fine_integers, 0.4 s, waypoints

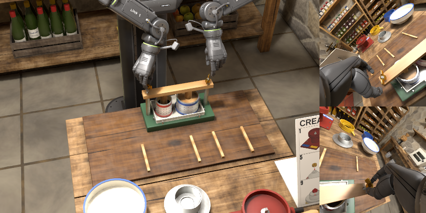R 448 -85 197, -2 1 -100, 77 -64 -2, 5, tips 13 28 104, 14 53 105, 5 38 53, -9 35 47, -18 35 43. L 436 147 215, -9 -1 -100, -100 -2 9, 26, tips 13 -12 104, 13 -66 105, 5 -37 62, -8 -34 56, -18 -33 50. Base. Camera 1569 -291 1258, -68 15 -72, 22 98 0
44771,-8507,19677,-28274,-13332,150,458,1316,2791,10399,1356,5252,10514,521,3765,5293,-879,3508,4721,-1838,3535,4304,43574,14711,21499,21963,-21493,-918,2647,1254,-1239,10426,1289,-6628,10538,512,-3665,6205,-839,-3364,5599,-1760,-3251,5036,0,0,0

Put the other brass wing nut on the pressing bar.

44747,-8457,18611,-28395,-13435,130,0,1393,3864,10058,1477,4190,10169,519,3717,5357,-848,3479,4742,-1793,3494,4301,43587,14724,21497,21965,-21496,-919,2687,1251,-1149,10470,1288,-6648,10539,442,-3666,6244,-824,-3375,5559,-1820,-3244,5038,-9,12,0
